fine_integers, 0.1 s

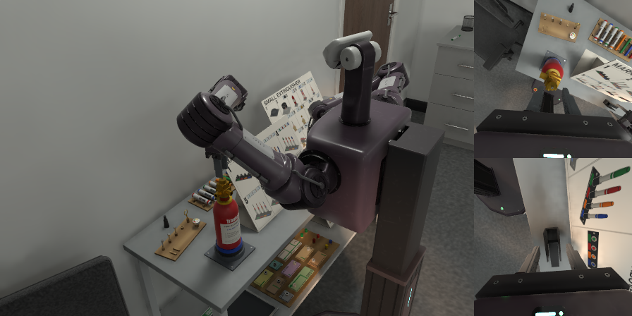R 330 -325 73, 1 0 -100, 100 -5 1, 52. L 401 150 353, 1 0 -100, 35 -94 0, 36. Base. Camera -350 924 1084, 56 -63 -54, -77 -63 -7
33020,-32473,7288,22724,21607,23,5204,40057,15047,35261,30891,5619,171,3617,0,0,0

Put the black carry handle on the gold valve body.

33000,-32393,5813,22717,21625,26,5204,40082,15028,35256,30892,5620,168,3617,2,5,2
